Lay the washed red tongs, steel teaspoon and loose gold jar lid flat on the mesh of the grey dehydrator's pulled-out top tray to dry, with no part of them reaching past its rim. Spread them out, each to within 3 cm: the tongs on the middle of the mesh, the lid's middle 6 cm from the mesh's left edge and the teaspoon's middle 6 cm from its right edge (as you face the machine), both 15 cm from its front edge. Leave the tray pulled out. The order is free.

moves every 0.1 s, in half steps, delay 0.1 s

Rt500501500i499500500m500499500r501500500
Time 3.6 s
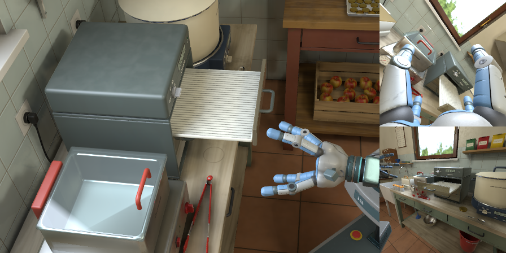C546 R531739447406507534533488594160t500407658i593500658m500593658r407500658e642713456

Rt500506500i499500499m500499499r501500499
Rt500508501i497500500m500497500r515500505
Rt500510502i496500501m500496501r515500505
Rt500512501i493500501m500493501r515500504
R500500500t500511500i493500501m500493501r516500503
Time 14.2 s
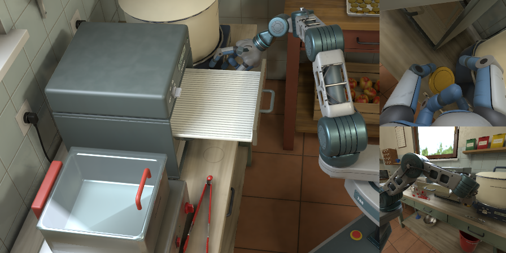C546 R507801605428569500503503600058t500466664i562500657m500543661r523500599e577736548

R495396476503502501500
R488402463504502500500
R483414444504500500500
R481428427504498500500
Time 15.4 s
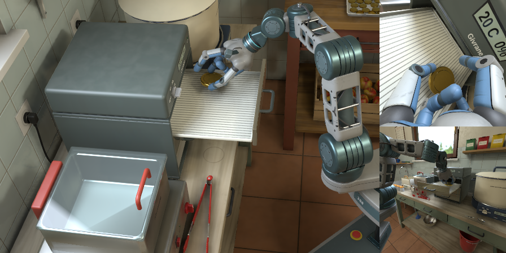C546 R495772555429571499497499600058t500466664i562500657m500543661r523500599e576716502

R477512404498494496500
R477510411500494496500
R480510420500494496500
R484510432500496496500
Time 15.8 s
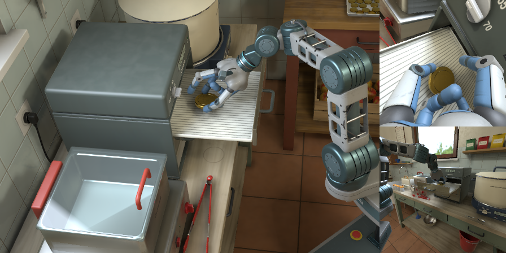C546 R490775535431573495493500600058t500466664i562500657m500543661r523500599e577714489

R487512444
R490514454499496498500
R493516468499496498500
R495516480501498497500
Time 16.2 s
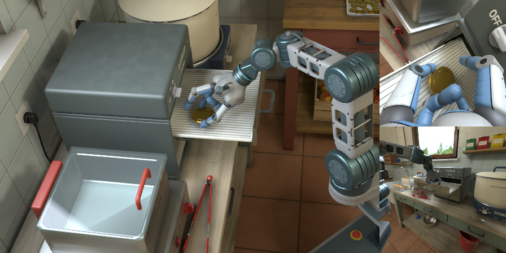C546 R488778525433574494491500600058t500466664i562500657m500543661r523500599e578714483

R499510489
Rt500506499
R498506496t500507499m500491498
Rt500508499
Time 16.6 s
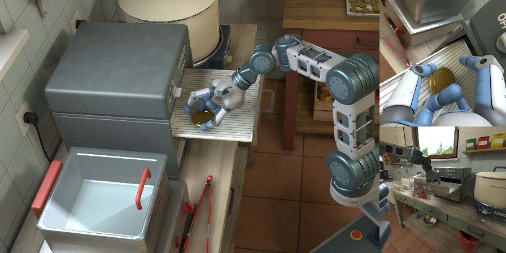C546 R488778524433574495491498600058t500468664i562500657m500544661r523500599e579714482

Rt500495499i488500500m500512500
Rt500490499i490500501m500514501
Rt500492498i490500501m500515501
Rt500488499i491500501m500515501
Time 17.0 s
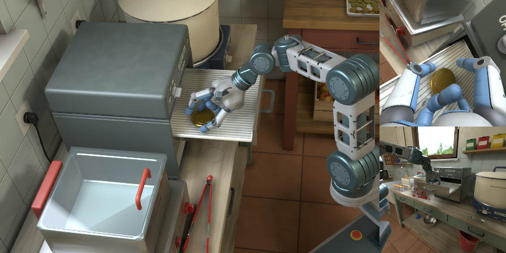C546 R488778523433574495490498600073t500461663i552500658m500553661r523500599e579714481

Rt500484499i490500500m500515499
Rt500482500i490500500
Rt500481499i490500500m500501499
Rt500479498i490500500m500492500
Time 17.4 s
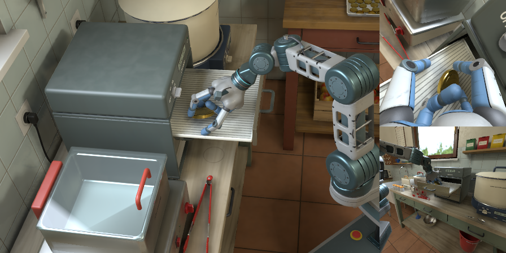C546 R487779524433574495491499600098t500449662i543500658m500566661r523500599e578714482

Rt500478498i490500500m500490501
Rt500476497i492500499m500492501
Rt500474496m500495500
Rt500473496
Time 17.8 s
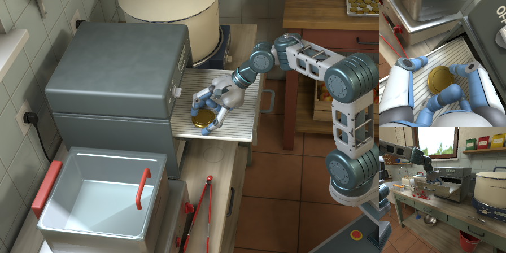C546 R488779526433574495492499600098t500440661i532500658m500556661r523500599e578714483

Rt500473496
Rt500473495
R499492476t500473495e500496496
R498478474t500473495e499482494
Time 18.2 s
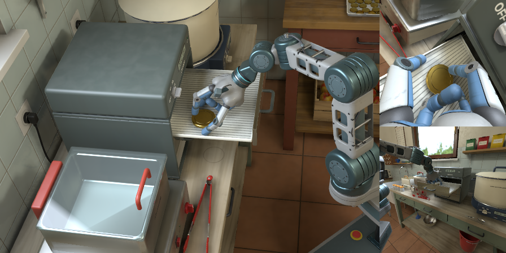C546 R488778527433574496493499600100t500436661i531500658m500555661r523500599e578714482

R496468475e498468496
R499472498m500501499e498468501
R500488509m500502498
R501496506m500503498
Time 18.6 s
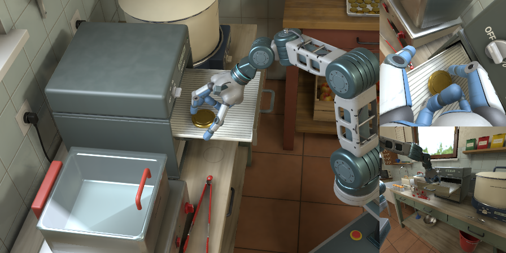C546 R487773524434574494491500600126t500410656i531500658m500556660r523500599e578708482

Rm500502498
R501498502m500501498
hold
Rt500508501i495500500m500496499r491500525
